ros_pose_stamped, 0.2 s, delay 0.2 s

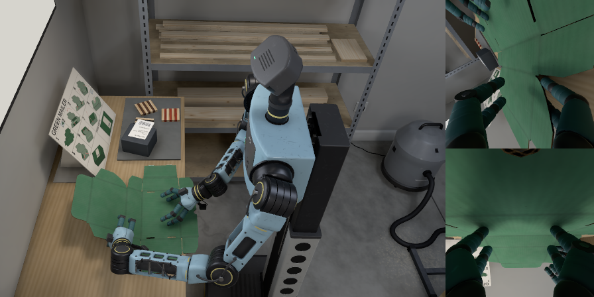R 384 -52 30, 81 7 -59, -9 100 1, 95, tips 18 -56 131, 19 55 130, -19 55 131, -19 -56 131. L 529 73 84, 19 -85 -49, 40 53 -75, 55, tips 18 41 131, 19 -31 131, -19 -31 131, -19 41 131. Base. Camera 270 917 1324, -6 -71 -70, -100 2 6
right_pose: {position: {x: 0.3837, y: -0.0522, z: 0.0298}, orientation: {x: -0.038, y: 0.889, z: 0.023, w: 0.455}}
right_gripper: {position: 0.0955}
right_thumb: {thumb_x: 0.0176, thumb_y: -0.0564, thumb_z: 0.1308}
right_index: {index_x: 0.0186, index_y: 0.0553, index_z: 0.1302}
right_middle: {middle_x: -0.0186, middle_y: 0.0551, middle_z: 0.1314}
right_ring: {ring_x: -0.0186, ring_y: -0.0557, ring_z: 0.1314}
left_pose: {position: {x: 0.5289, y: 0.0726, z: 0.0837}, orientation: {x: 0.132, y: 0.854, z: -0.469, w: 0.183}}
left_gripper: {position: 0.0553}
left_thumb: {thumb_x: 0.0184, thumb_y: 0.0406, thumb_z: 0.1313}
left_index: {index_x: 0.0186, index_y: -0.0309, index_z: 0.1310}
left_middle: {middle_x: -0.0186, middle_y: -0.0311, middle_z: 0.1310}
left_ring: {ring_x: -0.0186, ring_y: 0.0408, ring_z: 0.1314}
base: {forward: 0.0000, left: 0.0000, turn_left: 0.000}

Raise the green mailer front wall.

right_pose: {position: {x: 0.3845, y: -0.0531, z: 0.0242}, orientation: {x: -0.041, y: 0.890, z: 0.021, w: 0.454}}
right_gripper: {position: 0.0954}
right_thumb: {thumb_x: 0.0196, thumb_y: -0.0553, thumb_z: 0.1318}
right_index: {index_x: 0.0186, index_y: 0.0556, index_z: 0.1304}
right_middle: {middle_x: -0.0186, middle_y: 0.0555, middle_z: 0.1313}
right_ring: {ring_x: -0.0186, ring_y: -0.0560, ring_z: 0.1313}
left_pose: {position: {x: 0.4897, y: 0.0657, z: 0.1108}, orientation: {x: 0.262, y: 0.818, z: -0.463, w: 0.217}}
left_gripper: {position: 0.0538}
left_thumb: {thumb_x: 0.0184, thumb_y: 0.0412, thumb_z: 0.1314}
left_index: {index_x: 0.0186, index_y: -0.0312, index_z: 0.1310}
left_middle: {middle_x: -0.0186, middle_y: -0.0315, middle_z: 0.1310}
left_ring: {ring_x: -0.0186, ring_y: 0.0412, ring_z: 0.1313}
